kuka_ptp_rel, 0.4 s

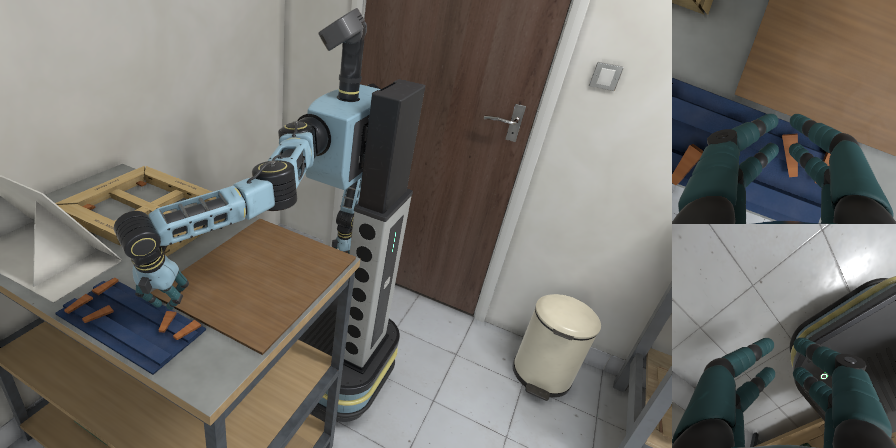R joints 22 32 -118 58 -162 20 130, 149 -281 373, 0 0 -100, -83 56 0, 20, tips 19 -18 131, 19 18 131, -19 18 131, -19 -18 131. L joints 82 119 -91 55 -69 99 136, 89 709 908, 11 -30 -95, -94 -35 0, 11, tips 19 14 131, 19 -14 131, -19 -14 131, -19 14 131. Torso joints 631. Base. Camera -586 1259 1634, 38 -76 -53, -87 -49 8

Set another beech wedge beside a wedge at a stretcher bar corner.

R: PTP_REL {A1 -0.02, A2 0.02, A3 0.04, A4 0.03, A5 -0.07, A6 0.03, A7 0.03}
R: GRIP(19.8)
L: PTP_REL {A1 -0.21, A2 0.42, A3 -0.08, A4 0.43, A5 0.19, A6 -0.61, A7 0.53}
L: GRIP(11.6)
